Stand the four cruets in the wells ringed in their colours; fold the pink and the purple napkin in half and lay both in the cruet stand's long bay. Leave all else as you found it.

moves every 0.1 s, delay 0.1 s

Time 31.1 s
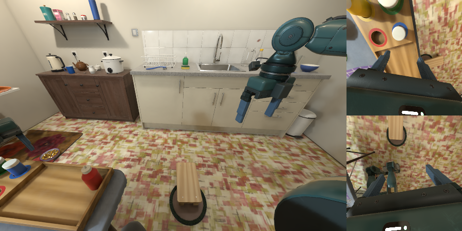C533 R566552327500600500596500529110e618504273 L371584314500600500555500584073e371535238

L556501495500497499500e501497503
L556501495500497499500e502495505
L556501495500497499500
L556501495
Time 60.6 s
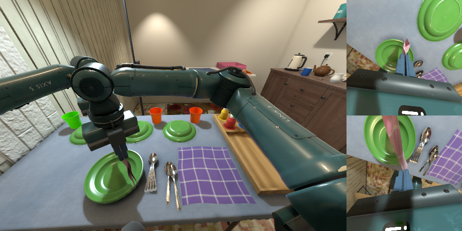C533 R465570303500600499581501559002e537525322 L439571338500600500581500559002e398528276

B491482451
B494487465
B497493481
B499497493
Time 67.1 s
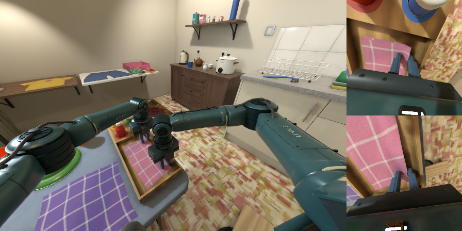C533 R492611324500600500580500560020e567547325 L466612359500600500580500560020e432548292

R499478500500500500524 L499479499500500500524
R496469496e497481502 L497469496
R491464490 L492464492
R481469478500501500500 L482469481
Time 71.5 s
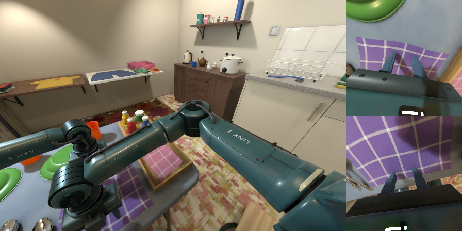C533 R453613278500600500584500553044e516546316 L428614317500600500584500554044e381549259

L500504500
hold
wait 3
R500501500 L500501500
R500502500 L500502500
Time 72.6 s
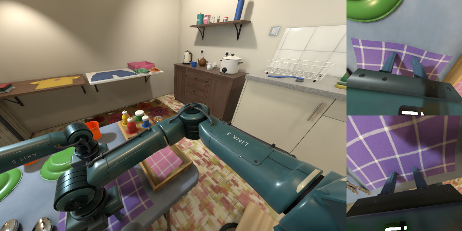C533 R453615278500600500585500553044e516547316 L428616318500600501584499554044e381550259

hold
R500503500500500500493 L500504500499500500493
hold
hold
L499503499
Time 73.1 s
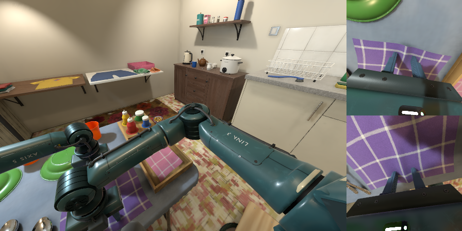C533 R452615278500600500585500553037e516547316 L428616318501600500585499553037e381550259

R500503500500500500495 L499503499500500501495
R500502500
R500502500500500499494 L499504499499500500495
R500503500
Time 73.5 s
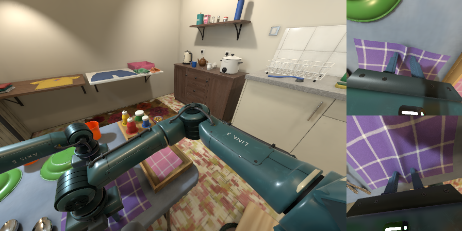C533 R452615278500600500585500553027e516547316 L428616318500600501585499553028e381550259

R500503501500500500500
L499503498
R500502501500500500496 L499504498499500501494
hold
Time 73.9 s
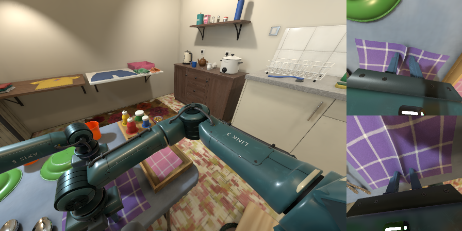C533 R452615278500600500584500553023e516547316 L428616318500600500585499553023e381550259

R500503501500500500493 L499504499500500500495
hold
hold
hold
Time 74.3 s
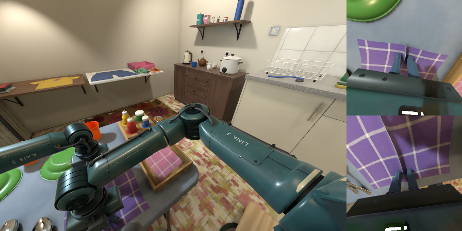C533 R452615278500600500585501553017e516547316 L428616318501600501585499553018e380550259

R500502500500500500496 L499504499499500501494
hold
R500503501500500500493 L499504499499500500494
R500503501500500500493 L499504499499500500494
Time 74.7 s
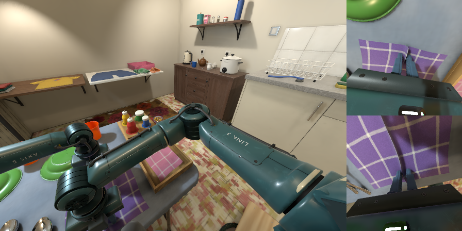C533 R452615278500600500585501553004e516547316 L428616318500600500585500553004e381550259

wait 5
R500502500
hold
R500503500500500500495
hold
hold
hold
hold
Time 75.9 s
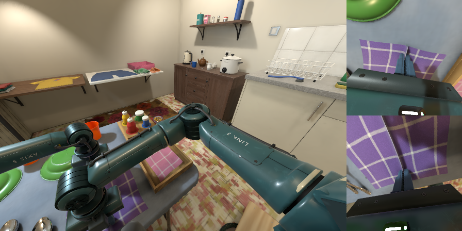C533 R452615278500600500585501553002e516547316 L428616318500600500585500553003e381550259

hold
hold
hold
hold
hold
hold
R500502500
hold
R500503500
hold
hold
hold
hold
hold
hold
hold
hold
hold
hold
R500502500
hold
R500503500
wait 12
R500502500
hold
R500503500
hold
hold
hold
hold
hold
hold
hold
hold
R500492500500500499500 L499493499
R500481500 L499481499
R500468500 L500468500500500500495
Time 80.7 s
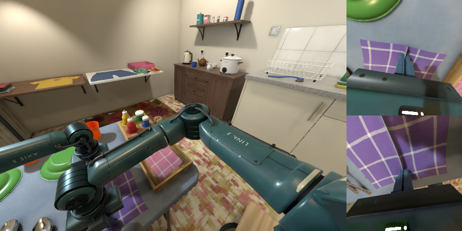C533 R453613278500600500585500553002e516545316 L428614317500600500585500553002e381549259

R500461500 L501462499
R499459500 L501459500
R499459500 L501458501
R500459501 L501459501
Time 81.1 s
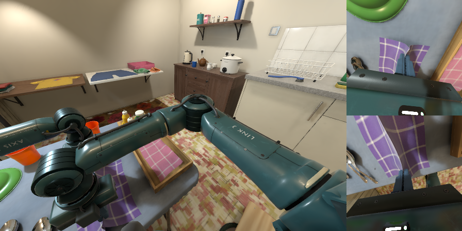C533 R452596278500600500584500554002e517537317 L428597317500600500585500553002e380542259

R502459503 L501460502
R506462510e510477502 L505462509500499500500
R511467519500498500500e516481505 L509467517500497500500
R520478531500496500500 L514477528500495500500
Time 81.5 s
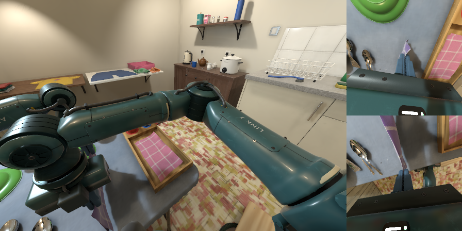C533 R454579281500600500584500554002e521528318 L429580320500600500584500554002e383535263

R527489542500494500500 L517488536500493500500
R530496547500493500500 L520496540500493500500
R531499547500493499500 L521499541501493501500
R531501546500493499500 L521501541501493501500
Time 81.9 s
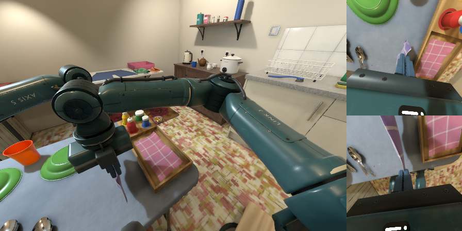C533 R465575299500600500579500561002e538529324 L437576335500600499579500562002e396532276

R530501547500493499500 L520501541501493500500
R528500545500493500500 L519501538501493500500
R526500541501494500500 L518500535501494500500
R520500532501495500500 L514500527501496501500
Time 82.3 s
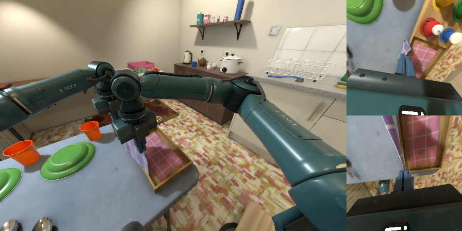C533 R478575318500600500572500569002e553532326 L446576351500600499572501569002e414531287

R513500522 L509500519501497501500
R506500511 L503501510
R502500503500499500500
hold
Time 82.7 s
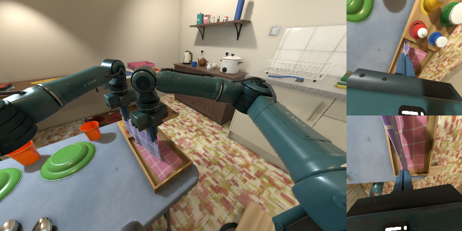C533 R483575326500600500570500572002e557533326 L449576358500600499570501572002e421531289

hold
L500500500
hold
B501498498
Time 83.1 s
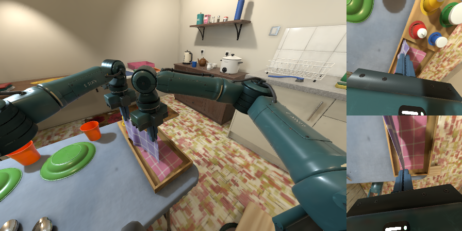C533 R483575326500600500569500572002e557533326 L449576358500600499570501572002e421531289

B503493490
B507485478
B510477467
B512472460
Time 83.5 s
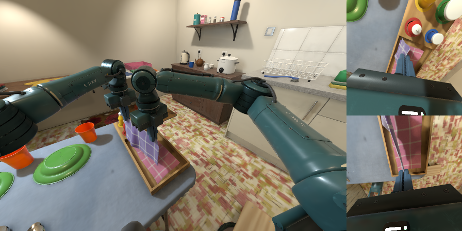C533 R483575326500600500569500572002e560533326 L449576358500600500569500572002e423531292

B512471459
B511474463
B508480472
R500500499500500499500 B504489484
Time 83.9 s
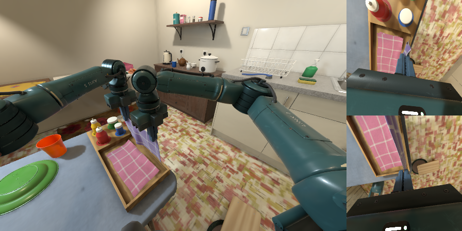C533 R483575326500600500569500572002e558533326 L449576358499600499569501572002e422531290

hold
hold
R499500500
hold
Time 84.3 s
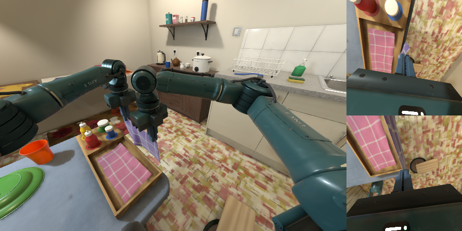C533 R483575326501600500569499572002e557533326 L449576358500600499569501572002e421531289

hold
hold
hold
hold
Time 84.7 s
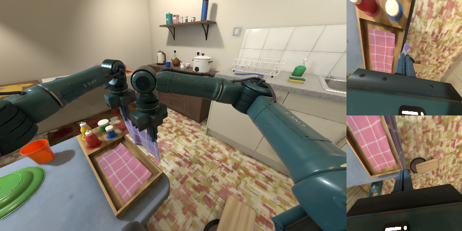C533 R483575326501600500569499572002e557533326 L449576358500600499569501572002e421531289

hold
hold
hold
hold
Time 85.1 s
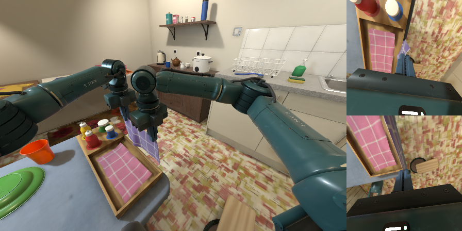C533 R483575326501600500569499572002e557533326 L449576358500600499569501572002e421531289

hold
hold
hold
hold
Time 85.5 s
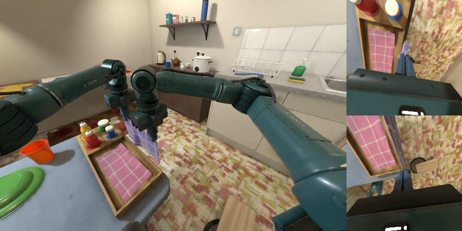C533 R483575326501600500569499572002e557533326 L449576358500600499569501572002e421531289

hold
hold
hold
hold
R497511498 L497510498
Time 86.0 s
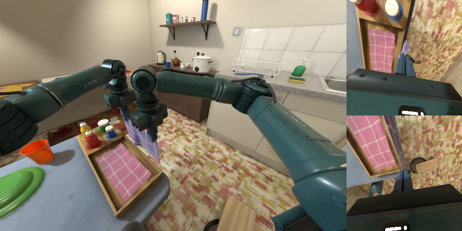C533 R483575326501600500569499572002e557533326 L449576358500600499569501572002e421531289

R494521494 L494520495501500499500
R488525488501500499500 L488524489502500498500
R483521483503500498500 L482521483503500498500
R479519479503500498500 L479519479503500497500
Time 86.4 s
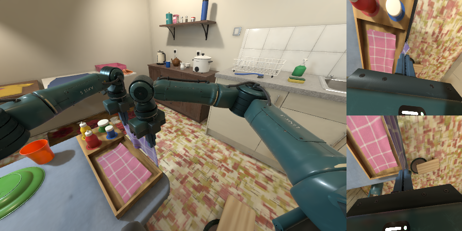C533 R479583322502600501570498572002e551537326 L446584354501600501569498572002e410536285

R479518478503500497500 L479518478503500497500
R479517478503500497500 L479517478503500497500
R479517478504500497500 L479518478503500496500
R482519481506500494500 L482520481505500494500
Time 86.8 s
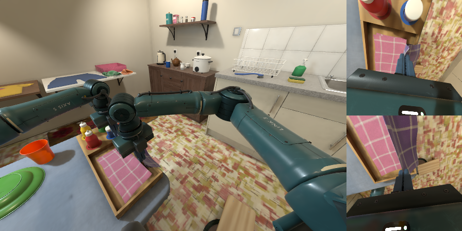C533 R470590313506600506569492572002e539539325 L437591345505600507569491572002e394541275

R484522484509500491500 L484523483508500491500
R485523485511500490500e459499486 L485524484511501490500
R486524485512499489500 L486525485512501489500
R487523486511499489500 L487524486511500489500
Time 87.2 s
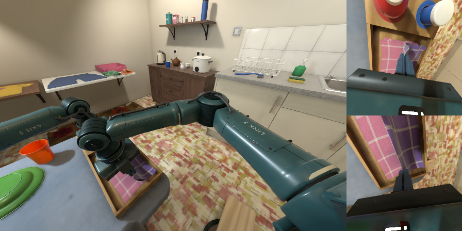C533 R463600306519596519567473569002e521540319 L430601338518596520567473569002e381549260

R487522487510500490500 L487523487510500489500
R490517489509500493500 L489518489509500492500
R493512492506500495500 L493513492506500494500
R497506496503500497500 L497506496503500497500
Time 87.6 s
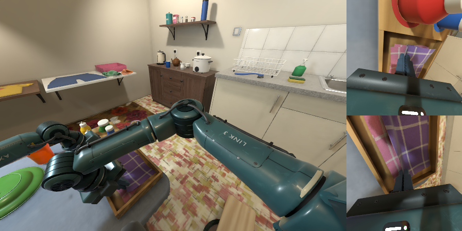C533 R458608301531589533562455564002e508543311 L425609333531589533562455564002e375555247

hold
hold
hold
hold
R500500500500500500518 L500500500500500500518
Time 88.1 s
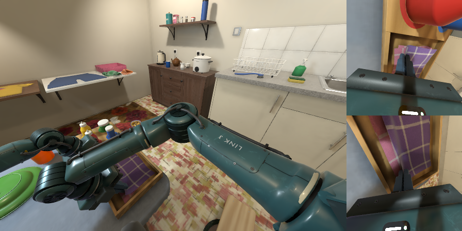C533 R458609300533588534561453563002e507543310 L424610332533588534561453564002e374555245

hold
hold
hold
R499500500
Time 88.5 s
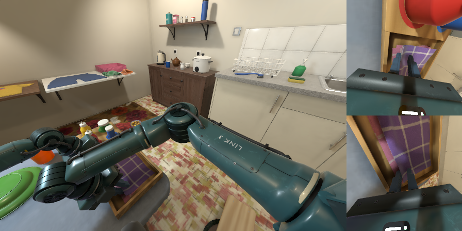C533 R458609300533588534561453563020e507543310 L424610332533588534561453563020e374555246

R497493497 L497494497
R494483494500500500540 L494484493499500500540
R493472493499500501500e498484498 L493472493499500501500e497495494
R495465495497500503500e502472500 L495465495497500503500e498483500
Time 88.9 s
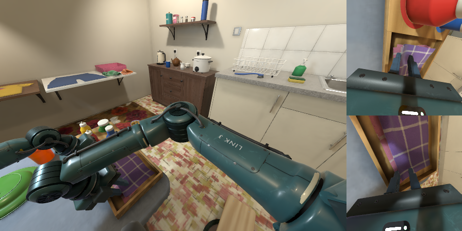C533 R456604299533588534561453564033e506540309 L423605331532588534561453564027e373554243

R496466497493500507500e510472506 L497466497493500506500
R497472497489500510500e519482512 L497470498489500510500
R497476497487500512500e523493515 L497474497487500512500
R497476497487500513500 L497474497487500513500
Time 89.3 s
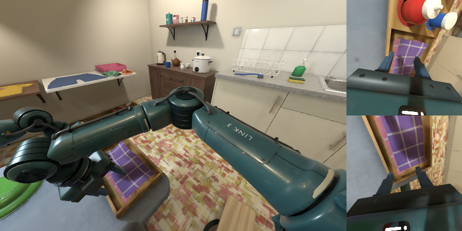C533 R454591297522595523566468568060e513532314 L421592329522595523566468568060e375545251

R497477497487500512500 L497475497487500512500
R497478498488500511500 L498476497487499512500
R498482498490500510500 L498480497489500510500
R499487498493500507500 L498486498493500507500
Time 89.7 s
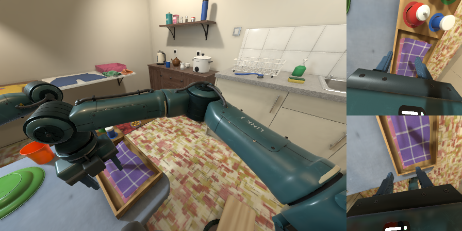C533 R453581296505600505569493572060e522532319 L420581328505600505569493572060e381537261

R499492498495500504500 L498492499496500504500
R499497499
hold
hold
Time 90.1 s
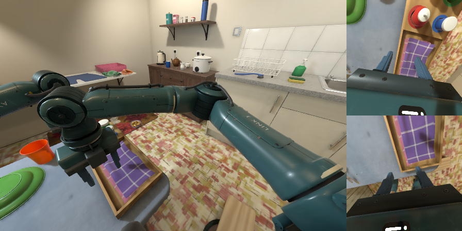C533 R453578295499600499569501572060e524533320 L419578327500600499569501572060e383535263

hold
hold
hold
R499501500
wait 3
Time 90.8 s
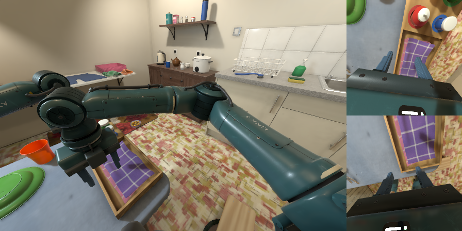C533 R453579295500600500569501572060e524533320 L419579327500600500569500572060e383536263

hold
hold
hold
hold
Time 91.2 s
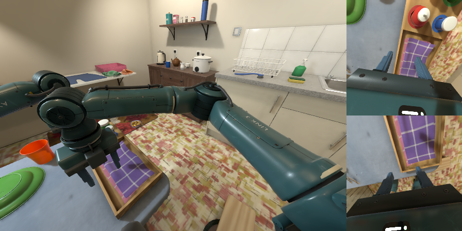C533 R453579295500600500569501572060e524533319 L419579327500600500569500572060e383536263

hold
hold
hold
hold
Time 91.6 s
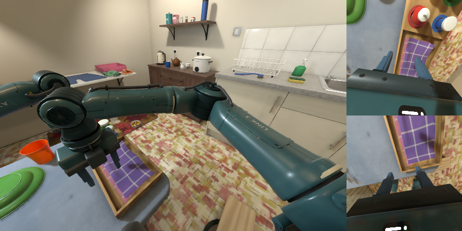C533 R453579295500600500569501572060e524533319 L419579327500600500569500572060e383536263

done
